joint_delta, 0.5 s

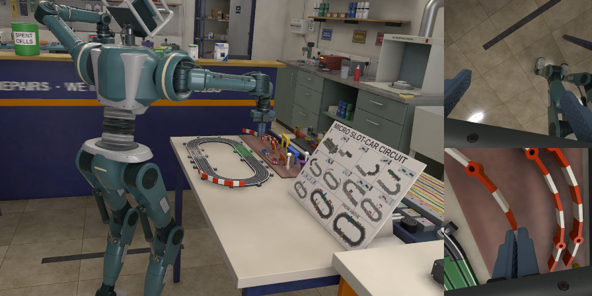R joints 86 50 -103 71 -87 74 -24, 541 -369 41, 0 0 -100, 71 -71 0, 3. L joints 13 129 -9 107 128 -85 8, 327 446 319, 0 0 -100, 0 -100 0, 110. Torso joints 431. Base. Camera -1141 -1062 581, 83 45 -33, 49 -87 6

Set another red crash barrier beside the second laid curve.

R524729496763450514676497
